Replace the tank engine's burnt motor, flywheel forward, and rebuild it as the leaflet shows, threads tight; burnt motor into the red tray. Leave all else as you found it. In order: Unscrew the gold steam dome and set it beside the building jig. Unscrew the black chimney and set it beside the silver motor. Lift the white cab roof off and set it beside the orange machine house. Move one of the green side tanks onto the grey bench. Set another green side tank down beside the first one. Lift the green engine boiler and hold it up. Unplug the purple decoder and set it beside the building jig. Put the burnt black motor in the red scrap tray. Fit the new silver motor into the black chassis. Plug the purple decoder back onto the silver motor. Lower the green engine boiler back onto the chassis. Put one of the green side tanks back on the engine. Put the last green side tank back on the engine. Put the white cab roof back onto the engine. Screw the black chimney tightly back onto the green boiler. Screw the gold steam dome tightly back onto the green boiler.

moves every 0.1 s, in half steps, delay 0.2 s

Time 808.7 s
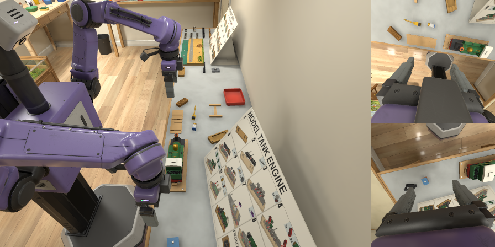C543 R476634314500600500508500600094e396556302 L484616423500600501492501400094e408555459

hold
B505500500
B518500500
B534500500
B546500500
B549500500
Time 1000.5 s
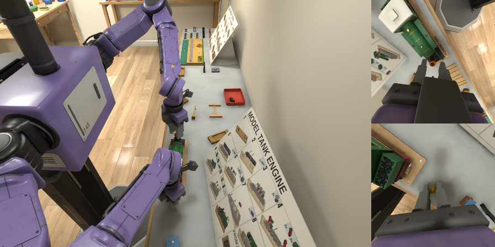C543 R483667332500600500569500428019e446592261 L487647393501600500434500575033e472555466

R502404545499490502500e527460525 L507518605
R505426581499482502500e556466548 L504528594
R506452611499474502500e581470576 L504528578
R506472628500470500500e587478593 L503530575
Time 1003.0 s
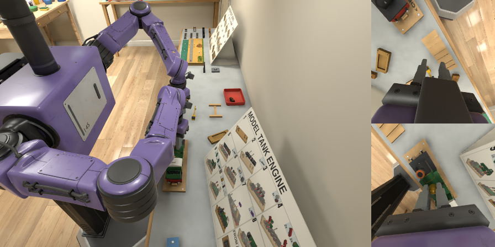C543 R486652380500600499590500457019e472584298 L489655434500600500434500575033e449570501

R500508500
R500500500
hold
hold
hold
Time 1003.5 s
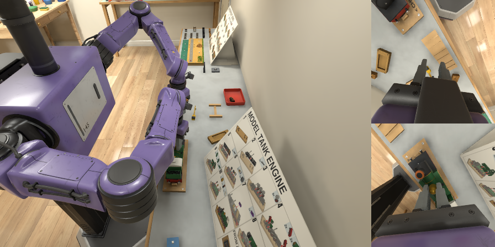C543 R486653380500600499590500457019e472585298 L489654434500600500434500575033e449570501

hold
hold
R499500502500534500500
R499500502500572500500
R499500502500612500500e499464506
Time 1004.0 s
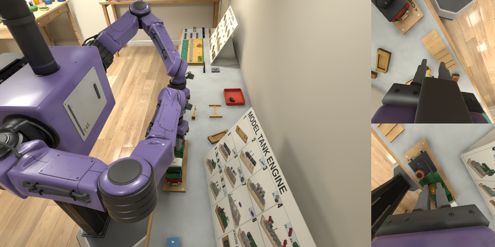C543 R486653380500600500590500457019e472585298 L489655434500600500434500575033e449570501

R499500502500632500500
R499500502500644500500e497458510
R499500502501650498500
R499500502500652500500e494448519
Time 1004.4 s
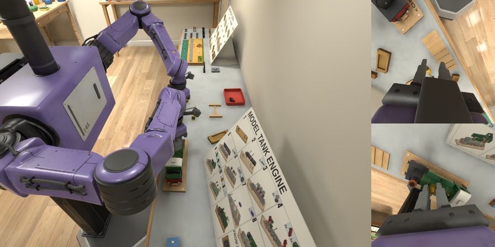C543 R486653380500600500547500412019e472579299 L489654434500600500434500575033e449570501

R499500502500652500500
R499500502500652500500e491446525
R499500502500652500500
R499500502500652500500e488448530
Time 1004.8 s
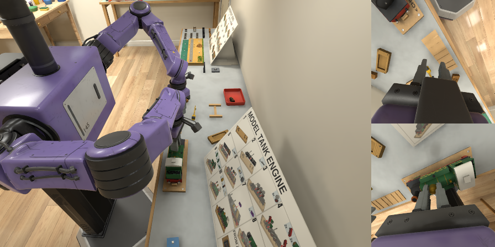C543 R486653380500600500461500408019e471570302 L489655434500600500434500575033e449570501

R499500502500652500500
R499500502500652500500e481446537
R501500503500652500500
R501500503500652500500e476446546
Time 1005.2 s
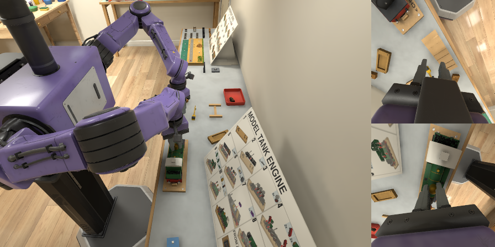C543 R486654380500600500404500473019e469561307 L489655434500600500434500575033e449570501

R501500503500652500500
R501500503500652500500e470448552
R501500503500652500500
R499500502500654500500e465454558
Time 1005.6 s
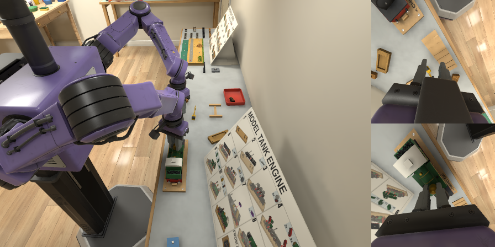C543 R486654380500600500419500559019e465551314 L489654434500600500434500575033e449570501

R499500502500652500500
R500500500500652500500
R500500500500652500500e455466567
R500500500498652499500
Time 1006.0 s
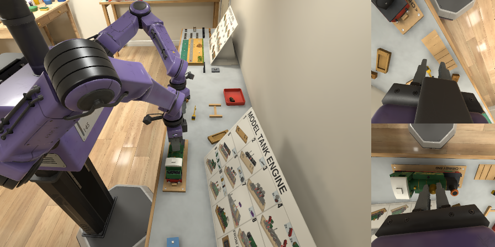C543 R486654380500600500496500600019e459542324 L489654434500600500434500575033e449570501

R500500500498644499500
R500500500498602499500e471486543
hold
hold
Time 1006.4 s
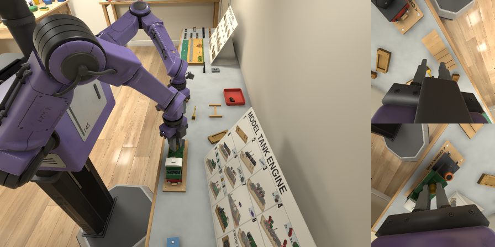C543 R486654380500600500574500567019e451537335 L489655434500600500434500575033e449570501

hold
hold
R500500500500466500515
R499500502500430500510
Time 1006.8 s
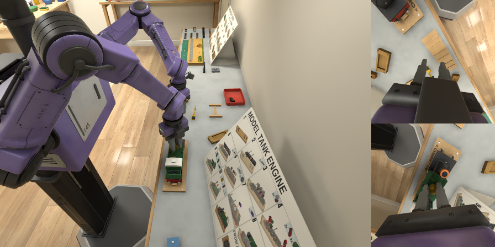C543 R486654380500600500582500557019e449536338 L489654434500600500434500575033e449570501

R499500502500390500500
R500500500500366500500e540524442
R501500498500354500500
R501500498502350501500
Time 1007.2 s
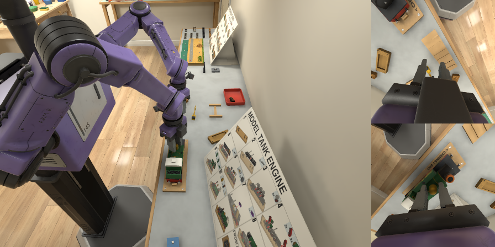C543 R486654380500600499552501586029e452537334 L489655434500600500434500575033e449570501

R501500498500350500500e545544433
R500500500500348500500
R500502500500348500500
R500500500500348500500e535556446
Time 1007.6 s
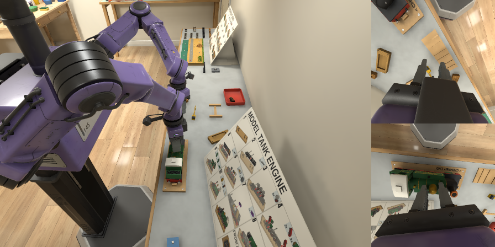C543 R486654380500600500467500594029e459543323 L489654434500600500434500575033e449570501

R500500500500348500500
R500500500500350500500e529560452
R501500498500350500500
R500500500500350500500e522560462
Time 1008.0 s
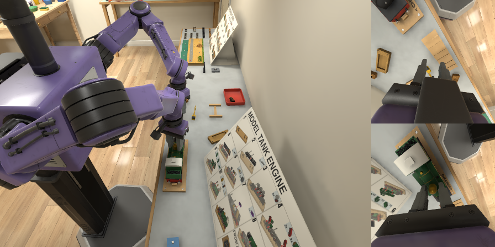C543 R486654380500600500405500532029e465552313 L489655434500600500434500575033e449570501

R500500500500348500500
R500502500500348500500e516560468
R500500500500348500500
R500500500500348500500e512558475
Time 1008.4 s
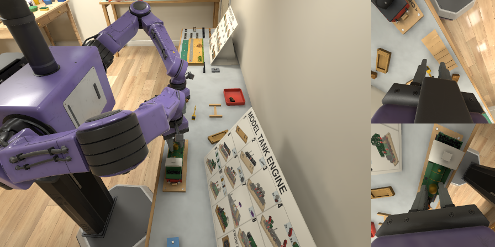C543 R486654380500600500415500447029e469562306 L489655434500600500434500575033e449570501

R500500500500348500500
R500500500500348500500e507556479
R500500500500348500500
R500500500500348500500e505556487
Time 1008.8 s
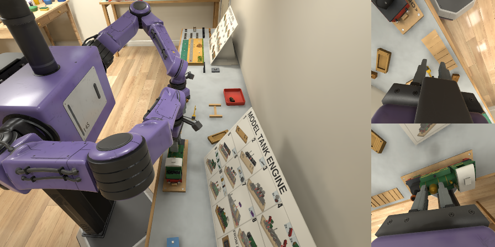C543 R486654380500600500489500401029e471572302 L489654434500600500434500575033e449570501

R500500500500348500500
R500502500502356501500e502552485
R500500500502398501500
R500500500500446500500
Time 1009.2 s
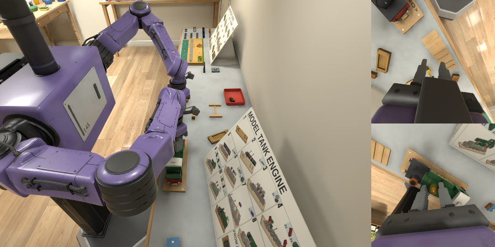C543 R486654380500600499571500429029e472580299 L489654434500600500434500575033e449570501

hold
hold
hold
hold
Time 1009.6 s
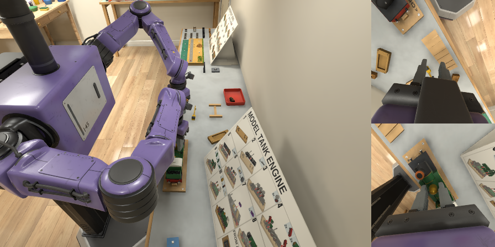C543 R486654380500600499590500457029e472585298 L489655434500600500434500575033e449569501

R498500499500534500471
R498500499500572500500e499482502
R500500500500612500500
R500500500500634500500e498460508
